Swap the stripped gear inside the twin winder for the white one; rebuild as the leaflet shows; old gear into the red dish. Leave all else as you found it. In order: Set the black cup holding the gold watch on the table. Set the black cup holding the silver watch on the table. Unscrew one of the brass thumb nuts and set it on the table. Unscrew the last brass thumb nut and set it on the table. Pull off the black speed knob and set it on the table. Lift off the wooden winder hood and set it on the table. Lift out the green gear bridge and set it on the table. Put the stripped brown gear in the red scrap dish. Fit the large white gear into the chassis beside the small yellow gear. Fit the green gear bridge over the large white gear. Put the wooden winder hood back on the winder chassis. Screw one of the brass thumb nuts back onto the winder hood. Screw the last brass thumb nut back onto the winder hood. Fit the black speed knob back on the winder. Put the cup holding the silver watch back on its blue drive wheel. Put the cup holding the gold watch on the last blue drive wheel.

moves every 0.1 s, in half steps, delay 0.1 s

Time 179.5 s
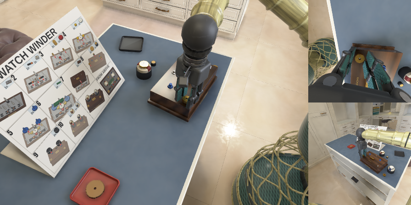C550 R530642376500600499421501562033e581586486

R500500498500398502500e485534505
R500500500500400502500
R500500500500400500500
R502500500502398500500e485534499
R502500498502398500500
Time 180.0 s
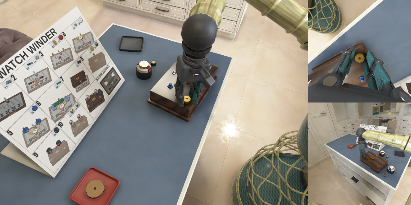C550 R530642376499600498405499470033e577595488

R500502498500400500500
R500500498500400500500
R500500500500398502500e489528498
R500500500500398502500
R500500500502400500500e489528498
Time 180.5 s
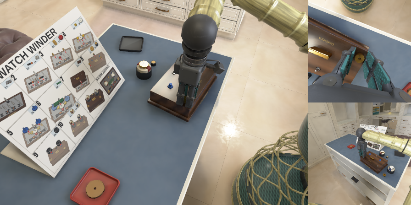C550 R530642376499600498472498404033e574603488

R502498498502400500500
R502500498500398500500
R500500500500398500500e491526498
R500500500500412502477
R500502500500452502500
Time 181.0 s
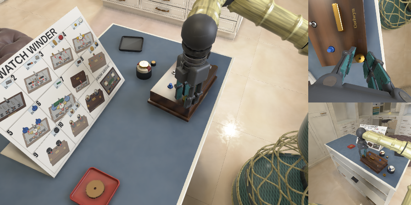C550 R530642376500600498562499422033e571610487

R502500500500486500500
R500498500
R500498500500514500500
R500498500500552500500e502490500
R500498500500586500500
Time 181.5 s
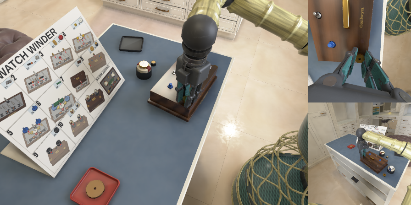C550 R530642376499600498565499424022e571611487

R500498500500598500500
R500498500500602498500e508476500
R500498500500602498500
R500500500500600500500
R500500500500602500500e508476500
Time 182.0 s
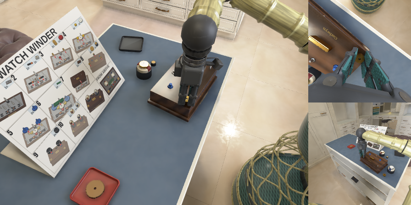C550 R530642376500600499476499403022e573605487

R500500500500602500500
R500500500500602500500
R500500500500600500500
R500500500500600500500e510474500
R500500500500602500500
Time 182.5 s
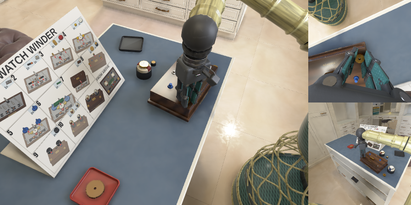C550 R530642376499600499406499465022e576597487

R500500500500602500500
R500500500500602500500
R500500500498600500500
R500500502498602500500e514472497
R500500500500604498500
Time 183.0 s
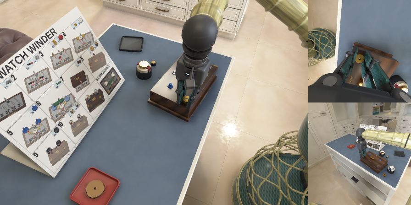C550 R530642376499600499418500558022e580588486

R500500500500604498500
R500500500500604500500
R500500500500608500500e517464492
R500500500500606500500
R500500500500604500500
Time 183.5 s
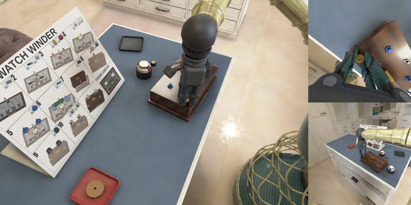C550 R530643376500600499506501600022e584578484

R502500500500606500500
R502500500500606500500
R502500500500604500500e521460483
R502500500500606500500
R502500500500606500500
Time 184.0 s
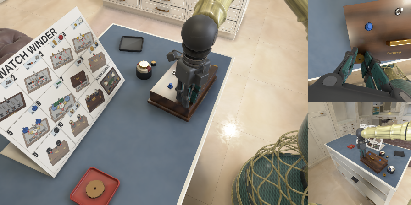C550 R530643376500600499588501548022e590566480

R502500500500610500500
R502500500500602500500
R502500500500564500500e517474482
hold
hold
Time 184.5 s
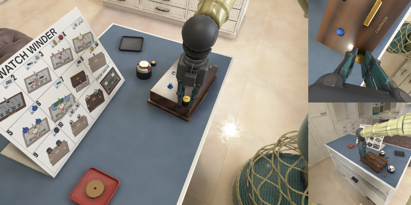C550 R530643376499600499595500470022e596555473

R500500500500500500500
hold
R500500500500500500511
hold
hold
hold
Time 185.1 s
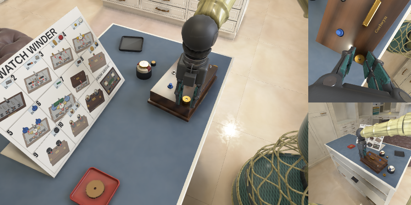C550 R530643376499600499595500469033e596555473

R502500498500492500500
R502500498500452500500
R500500500502410500500
R498500502502394500500
R500500500500394500500e472552531
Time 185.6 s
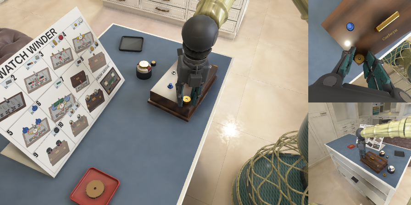C550 R530643376500600499599501515033e594559476

R502500500500392500500
R500502500500394500500
R500500498500394500500
R500500498500394500500e477546517
R500500500500394500500
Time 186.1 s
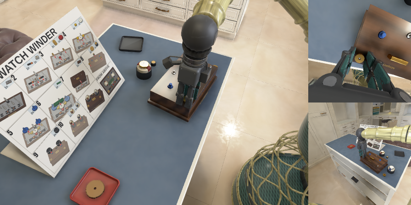C550 R530643376500600499539501592033e587572482

R500500500500394500500
R500500500500396502500e482540510
R500500500500396502500
R500500500500394500500
R500500498502394500500e483538506
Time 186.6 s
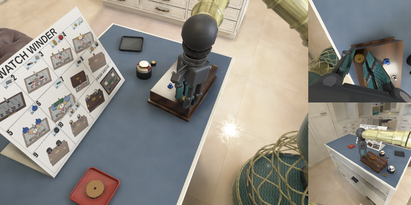C550 R530643376499600498442501581033e582584486

R502500498502398500500
R500502500500400500500
R500500500500400500500
R500500498500398500500e486534503
R500500498500398500500
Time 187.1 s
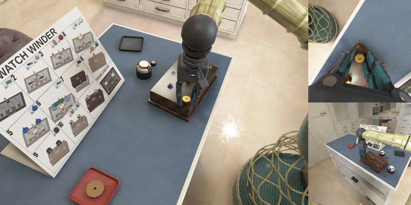C550 R530642376500600499400500496033e578593487

R500500500500400500500
R502498500500400502500e488532501
R502500498500398502500
R500502500502398500500
R500500500502400500500
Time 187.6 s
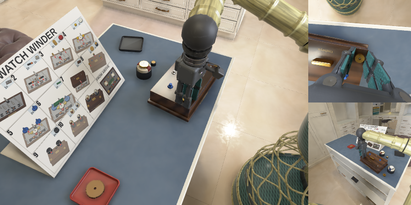C550 R530642376499600498447498415033e574602488

R500500498500400500500e489528498
R500500498500398500500
R500500500500398502500e489530496
R502500500500400502500
R502500500500402500476
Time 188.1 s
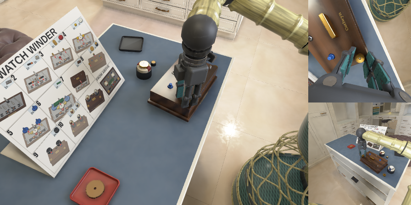C550 R530642376499600498540499408033e572609487

R500500500502434500500
R500500498500476500500
R500500500500496500500
R500498500500502500500
R500500500500536500500
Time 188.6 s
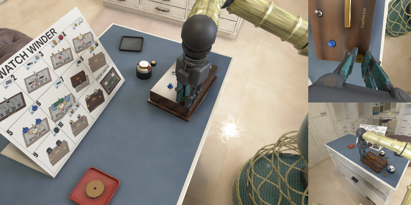C550 R530642376500600498572499431022e571612487

R500500500500576500500e504486501
R500500500500596500500
R500500500500602500500
R500500500500602500500e509476502
R500500500500602500500
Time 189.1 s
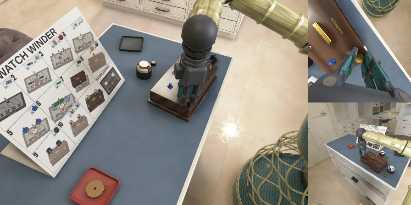C550 R530642376500600499503499400022e572607487

R500500500500602500500
R500500500500600500500
R500500500500600500500e508478500
R500500500500600500500
R500500500500600498500
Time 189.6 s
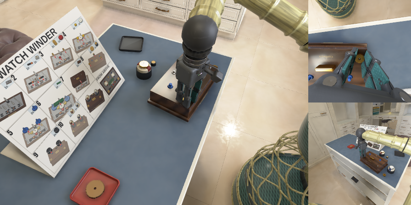C550 R530642376499600499419499441022e575600487

R500500500500602498500
R500500502500602500500e512472499
R500500502500600500500
R500500502500600500500
R500500502500602500500
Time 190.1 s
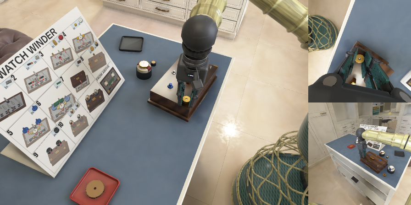C550 R530643376499600499406500534022e578592487

R500500500500604500500
R502502500498604498500e514470497
R502502500498606498500
R502502502500606500500
R502502500500606500500e516466490
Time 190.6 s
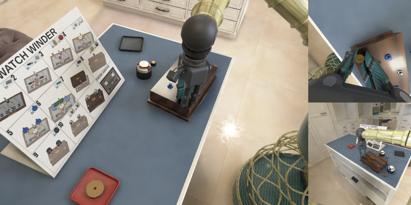C550 R530643376499600499478501597022e582582485

R502502500500606500500
R502502500500604500500
R502502500500606498500
R502502500500606498500
R502502500500604500500e522458481
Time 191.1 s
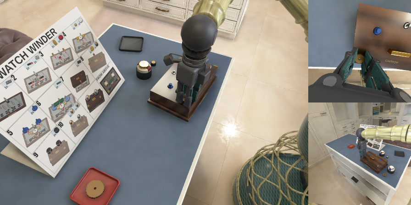C550 R530643376500600498572501570022e588571481

R502502500500606500500
R502502500500608500500
R502502498500608500500e526452470
R500500498500580500500
R500500500500536500500
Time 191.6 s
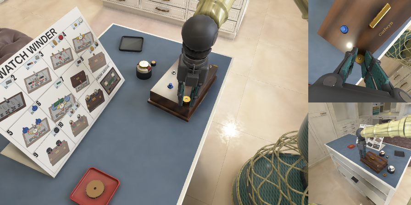C550 R530643376499600498598500479022e595558475

hold
hold
R500500500500502500511
hold
hold
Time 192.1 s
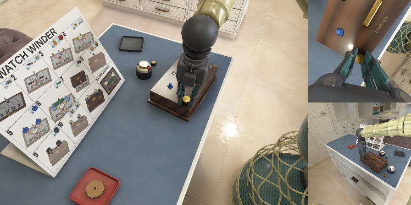C550 R530643376499600498595500470027e596556474

hold
R502500498502490500500
R502500498502456500500
R500500500500422500500
R498500502500408500500
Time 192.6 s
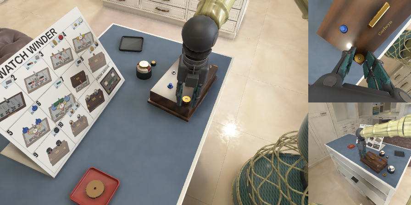C550 R530643376499600499600500492033e595557474

R500500500500406500500e473548528
R502500498500406500500
R500502500500414500477
R500502500500450500500
R500500500500484500500
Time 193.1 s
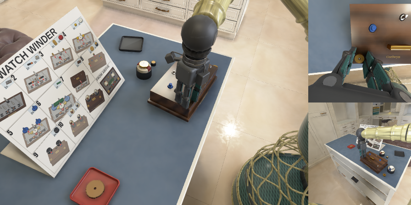C550 R530643376500600498572501569024e588569481

hold
R500498500500508500500
R500498500500532500500
R500498500500552500500
R500498500500542500500
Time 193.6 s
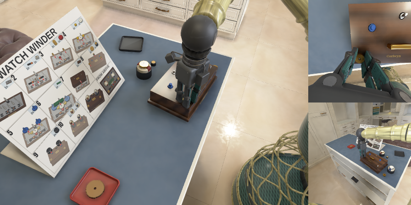C550 R530643376500600498580501560022e589569481

R500498500500522500500
hold
hold
R500498500500504500514
hold
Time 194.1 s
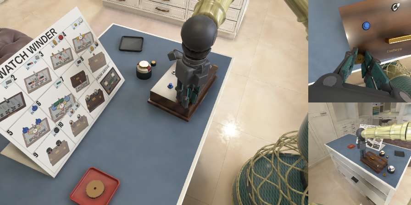C550 R530643376500600498587501549022e590566480

hold
hold
R500496500
R502478500
R506460507500494500504e510494508
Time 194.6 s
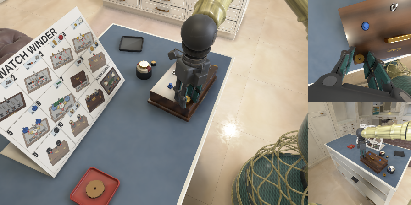C550 R530642376500600498588501547036e590566480

R521460532500464502500e519508541
R538470561500434502500e528524572
R551482581500416500500e534540591
R556488586502408500500e539548596
R556492588502404500500
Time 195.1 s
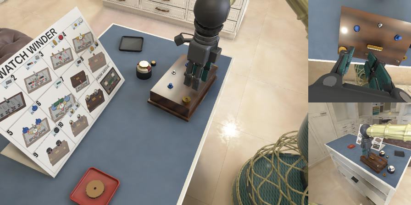C550 R539634390499600498552502585040e597570494

R557492590502402500500
R556494588502402498500
R553496585502404498500e548558580
R549502575502404500500e544560570
R546510570502404500500e542558562
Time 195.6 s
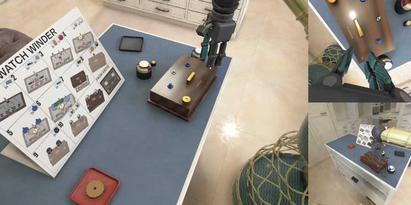C550 R554632414499600498463501593040e610585519

R541524565502414498500e543554554
R538538561502426498500e544556552
R532558550502452500500e538556545
R525576538e530550534
R514570519e517536521
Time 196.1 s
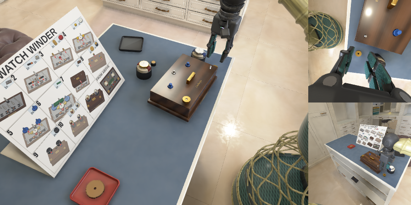C550 R564643431499600498415500553040e623600534

R505546505
R502524500
R502512498
hold
R500502500
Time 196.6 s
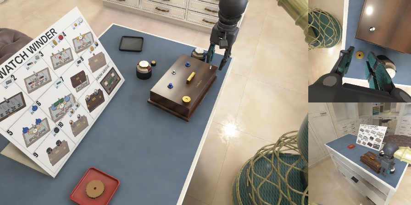C550 R566653433499600499415500553040e625606537

hold
hold
R500500498
hold
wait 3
R500510500500500500496
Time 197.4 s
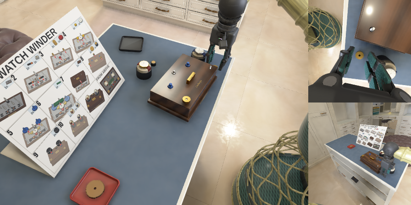C550 R566653433499600499415500553040e625606537

R500520500
R500524500
R500522500
R500512498
hold
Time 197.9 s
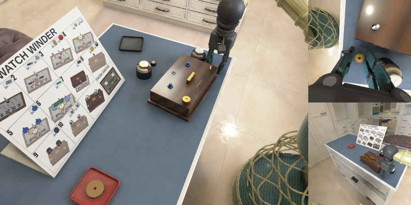C550 R565658433499600499415500553036e625608538

hold
R500500500500498500474
hold
hold
hold
hold
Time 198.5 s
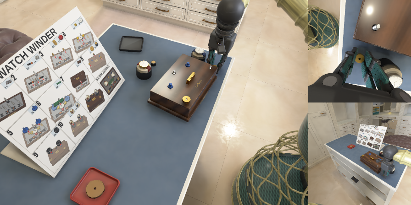C550 R565658433499600498415500552022e625608538

hold
R500480498500500500490
R499456494
R492432483
R481418471e471460470
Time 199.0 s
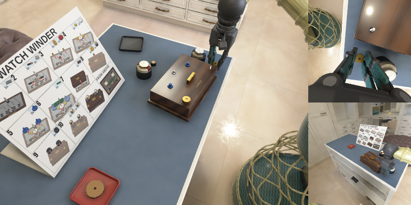C550 R565652432499600498415500552022e625606537

R473424459e458458460
R468440450e451460455
R475468458e462472465
R484494473
R494506489
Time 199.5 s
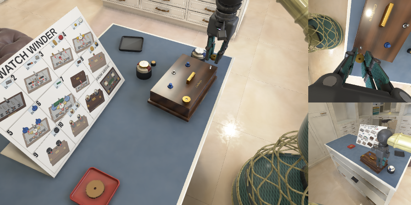C550 R558637421500600499415500552022e615596528

R497506497
hold
R500502500
hold
hold
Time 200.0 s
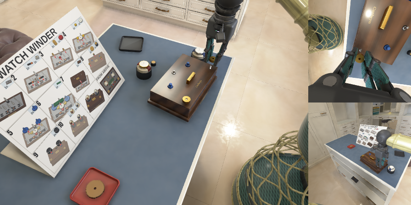C550 R558638421499600498415500552022e614596527

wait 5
R496500491
R492502481
R492504481
R495502489
R499500494
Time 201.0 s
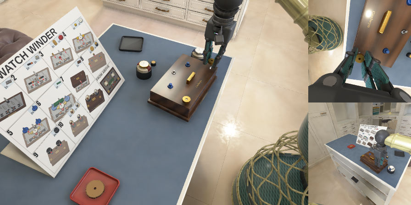C550 R556638418500600499415500552022e611595525

R499500496
R500504498
R500508498
R500510500
R500508500
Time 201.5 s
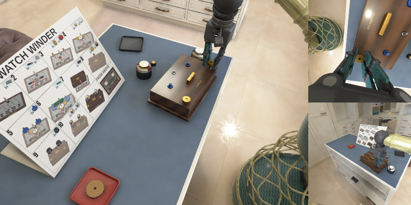C550 R556640417499600498415500552022e611595524

R500506500
hold
hold
R500504500
R500508500500508500500
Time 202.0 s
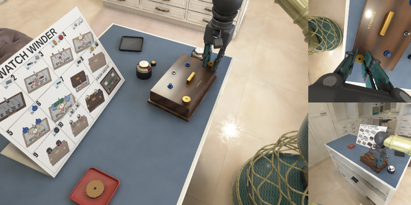C550 R556641417500600498415500552022e611595524

R500506500500544500500
R500502500500584500500e507484496
R500502500500600500500
R500502500500604498500
R500502500500604498500
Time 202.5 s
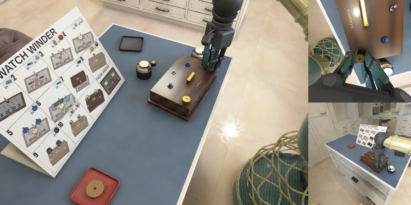C550 R556642417499600498462501592022e612592524

R500502500500602500500e511476494
R500502500500604498500
R500502500500604498500
R500502500502604500500e510472492
R500502500500602500500
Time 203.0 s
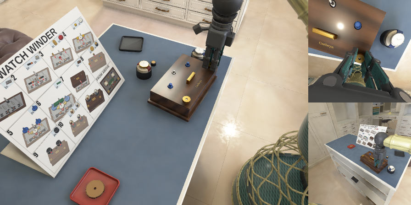C550 R556642417499600498557502582022e616584522

R500502500500602498500
R500502500502604498500e512468487
R500502500500604498500
R500502500500596498500
R500502500502560500500
